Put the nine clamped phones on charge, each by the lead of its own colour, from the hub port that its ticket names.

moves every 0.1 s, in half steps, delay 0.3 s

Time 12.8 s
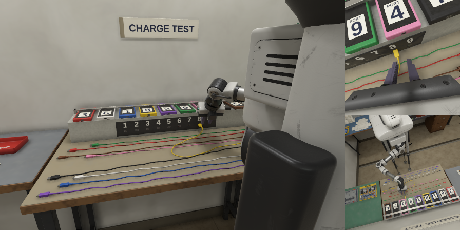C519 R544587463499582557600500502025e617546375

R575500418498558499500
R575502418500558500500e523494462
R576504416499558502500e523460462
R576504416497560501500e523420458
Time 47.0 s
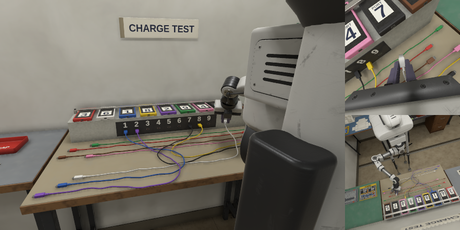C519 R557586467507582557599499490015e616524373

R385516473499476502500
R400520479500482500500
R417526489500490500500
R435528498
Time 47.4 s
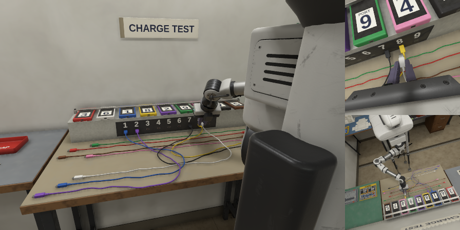C519 R530588463491582557599500516015e608526383

R458520514500498500500
R479510522
R489500524
R495500518
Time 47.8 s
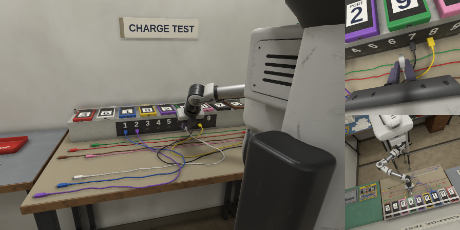C519 R514594461488582556598500522015e600530391

R496500511
R500500504
hold
hold
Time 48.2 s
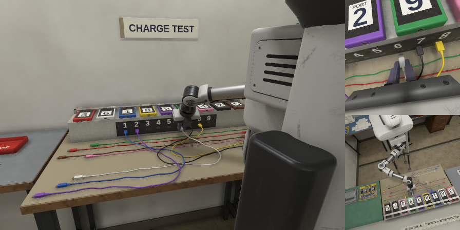C519 R512594465487582556597499523015e598530393

R500500504
R500502509500502500500
R497504514
R498502517
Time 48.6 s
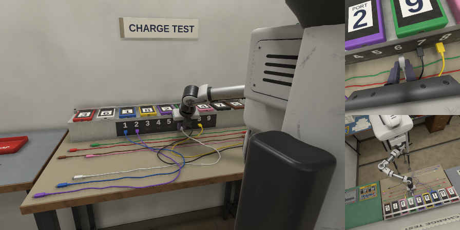C519 R512594466487582556597500523015e598530393

R496500520
R494498524
R495498525
R496498523
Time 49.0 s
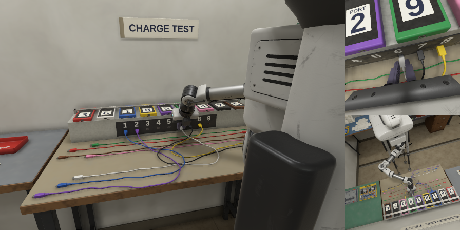C519 R511595469488582556598500522015e596531394

R499498511
R500500504
hold
hold
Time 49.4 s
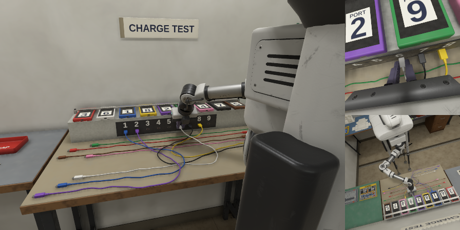C519 R511595470488583554598500522015e595531395

R501498503502500501510
R502498501500500500500
hold
R501496498
R502488492
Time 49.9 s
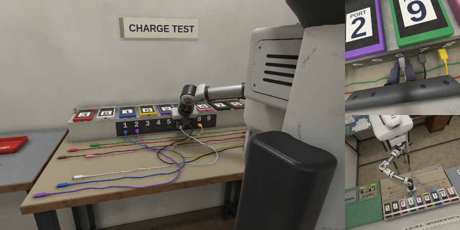C519 R511595470488582555598500522015e595531395

R509476484502504501500
R532460474502514501500e523468479
R561450468500526500500
R590466477500540500500
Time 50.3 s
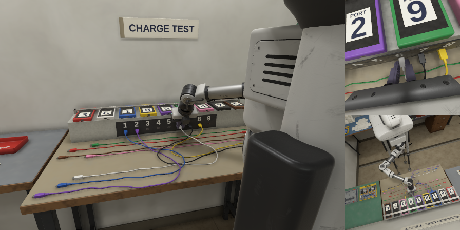C519 R511594470488583555598500522015e596530395

R609482489500552500500
R620490493500558500500
R621492491500558500500
R621496491498558499500
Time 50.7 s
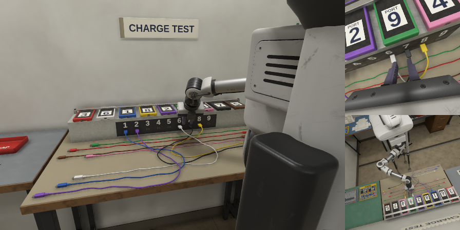C519 R524586465499582557600500501025e603524387

R621500491498558499500
R622500494500558500500
R622502494501558498500e520490477
R620502493501558498500
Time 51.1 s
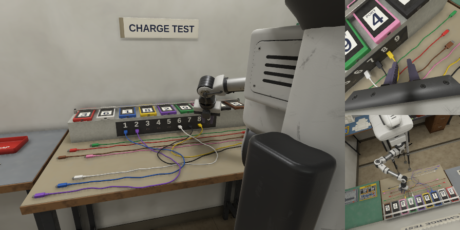C519 R549585463522582552592500461025e609522381

R621502491498558499500
R621504491498558499500
R620506493500558500500
R616510493501556498500
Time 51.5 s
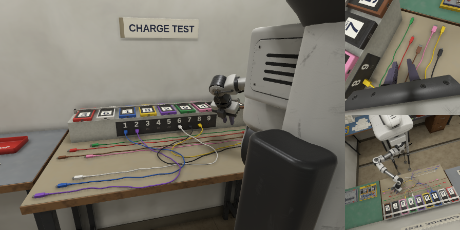C519 R573585461541582540569500428025e613521376

R610514492500552500500
R585526494500538500500
R557536500500524500500
R527534501
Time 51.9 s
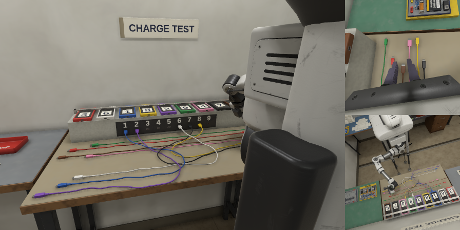C519 R597587459553582520536500407025e616523374

R511524501
R502512501501500498500
hold
R499500502
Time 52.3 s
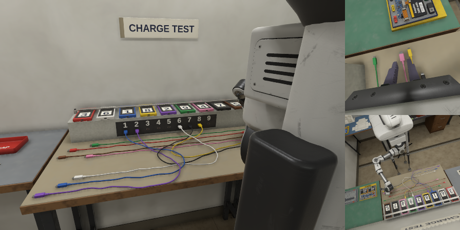C519 R607593459556582512521500402025e616527374

hold
hold
R506508501
R513518505500498500500
R520530509
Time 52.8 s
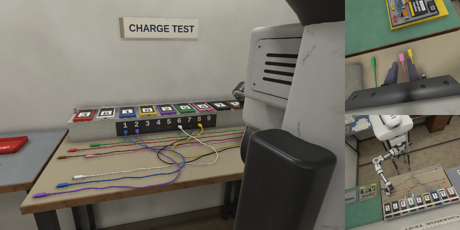C519 R608594459556582512521500402025e616528375

R521534512498496499500
R517532507
R509524505
R504514500
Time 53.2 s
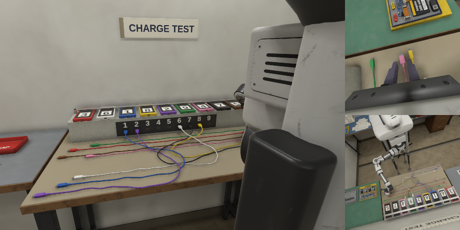C519 R611598460556582512522500402025e617530375

hold
hold
R500498500500500500475
hold
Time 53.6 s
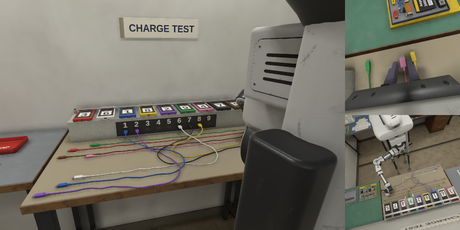C519 R612603461556582512523499403025e617532375

hold
hold
hold
hold
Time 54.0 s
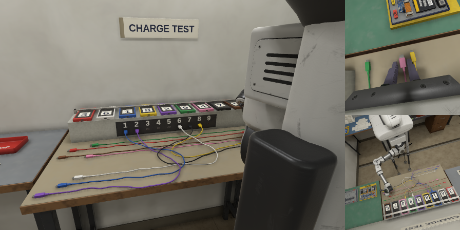C519 R612602461556582512523499403020e617532375

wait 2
R500486500
R496472503500494500500
R484464509500478500500
R468468517500462500500
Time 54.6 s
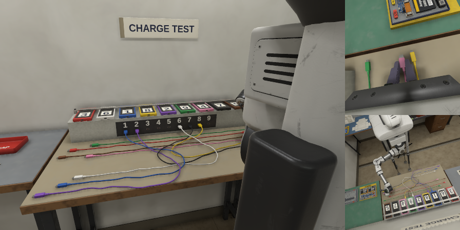C519 R612602461556582512523499403015e617531375

R457478524500450500500
R452488526500444500500
R449494527500440500500
R445494525501440503500
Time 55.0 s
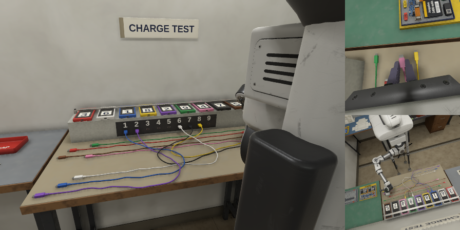C519 R607595464552582525545499410015e618527372

R442492523501440503500
R437492520500440500500
R427490517500440500500
R417488514500442500500
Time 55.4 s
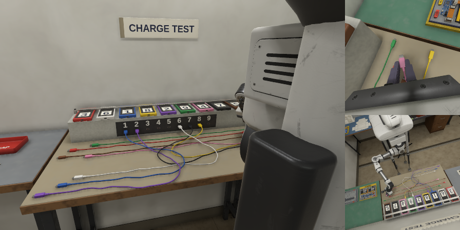C519 R596594469537582544577500436015e620526369

R402486508499442502500
R387484502499442502500
R376484493502446501500
R367488484502454501500
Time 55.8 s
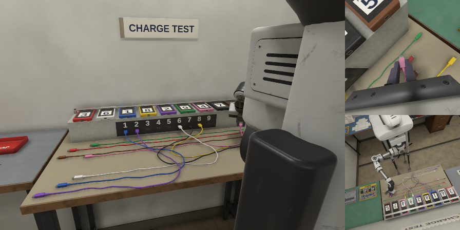C519 R580592472516582555596499473015e621526368

R360492476500464500500e474492536
R362494469500474500500e460490549
R364496466500484500500e455492553
R364500461499488502500e449494556
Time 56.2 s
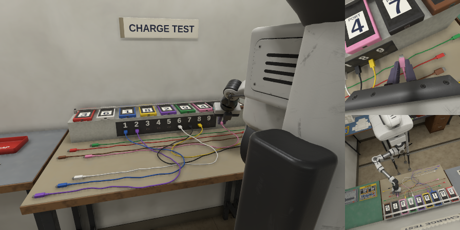C519 R554589470497582557600500506015e617525373

R364500461499490502500e438500562
R365500462500490500500e434500562
R371502465500492500500e427504562
R379504467500492500500e425504557
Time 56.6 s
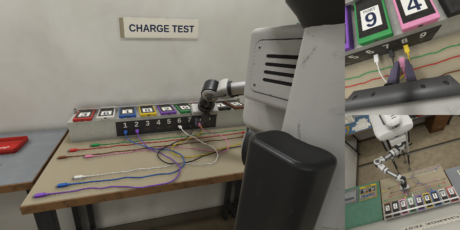C519 R526589463491582557599500516015e607524384

R390510471499494502500e426508551
R402516478500494500500
R422522489
R438526500
